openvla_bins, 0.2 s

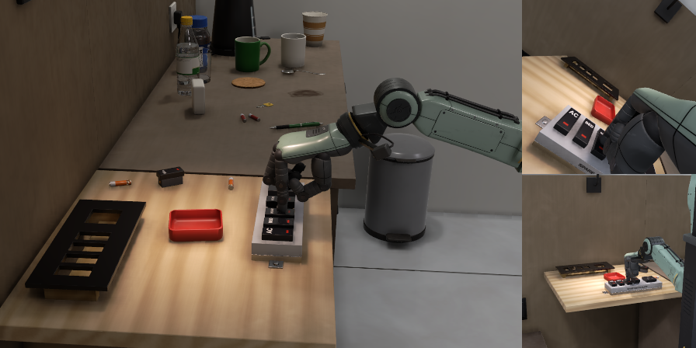R 41 52 1281, -29 87 40, -95 -30 -5, 0, tips 27 52 97, 23 58 149, 7 52 90, -14 48 80. Base. Camera 625, 2 -91 -40

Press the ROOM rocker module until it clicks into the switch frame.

129 132 130 128 128 128 0 128 128 128 128 129 128 128 128 128 128 128 128 128 128 128
